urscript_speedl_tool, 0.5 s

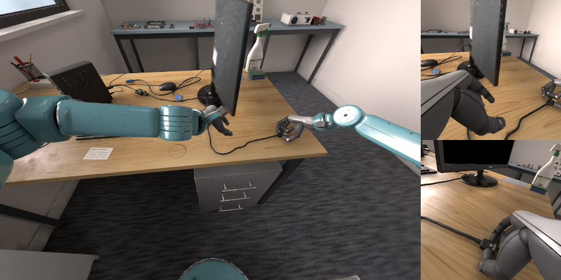R 301 445 408, -45 89 -12, -26 0 97, 7, tips 19 31 107, 19 61 108, 6 44 66. L 58 328 341, 68 73 9, 13 0 -99, 20, tips 15 -22 124, 16 -71 126, 6 -43 74. Base. Camera 441, 0 75 66, 100 0 0

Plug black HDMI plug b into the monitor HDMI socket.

speedl(in_tool([0.097, -0.008, -0.026, -0.05, 0.01, 0.07]), a=5) # right
rq_move(255) # right
set_thumb([-0.001, -0.023, 0.013]) # right
set_index([-0.003, 0.018, 0.015]) # right
set_middle([0.000, 0.002, -0.006]) # right
speedl(in_tool([0.040, -0.002, 0.097, 0.01, 0.00, -0.01]), a=5) # left
rq_move(201) # left
set_thumb([0.000, 0.000, 0.000]) # left
set_index([0.000, 0.000, 0.000]) # left
set_middle([0.000, 0.000, 0.000]) # left
set_base([0.000, 0.000, 0.000])
